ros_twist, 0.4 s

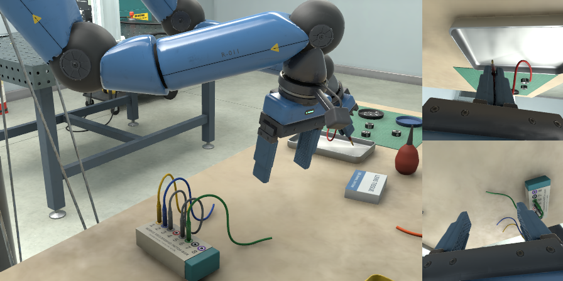R 558 -73 171, -16 13 -98, -63 -77 0, 78. L 664 439 65, 36 50 -79, -81 59 0, 7. Base. Camera 625 -789 482, -23 91 -36, 97 25 0

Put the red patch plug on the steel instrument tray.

right_twist: {linear: {x: 0.000, y: 0.000, z: 0.000}, angular: {x: 0.00, y: 0.00, z: 0.00}}
right_gripper: {position: 0.078}
left_twist: {linear: {x: -0.018, y: -0.023, z: -0.075}, angular: {x: 0.00, y: 0.00, z: 0.00}}
left_gripper: {position: 0.000}
cmd_vel: {linear: {x: 0.000, y: 0.000}, angular: {z: 0.000}}
